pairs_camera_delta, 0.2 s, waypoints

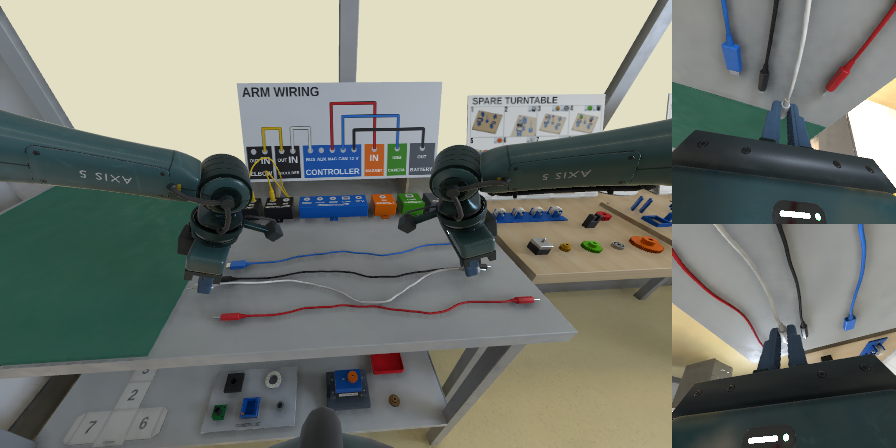R 249 79 457, 40 71 58, -2 -63 78, 11. L -228 102 427, -40 74 54, 14 63 -77, 11. Base. Camera 375, 0 -81 -59

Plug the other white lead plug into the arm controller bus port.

R: position x=-31 y=-43 z=+2 rotation rx=+6.0 ry=-0.9 rz=+12.3 grip=-10 | L: position x=+14 y=-46 z=+6 rotation rx=+8.0 ry=-0.1 rz=-11.8 grip=-11 | base forward=+0 left=+0 turn_left=+0.0
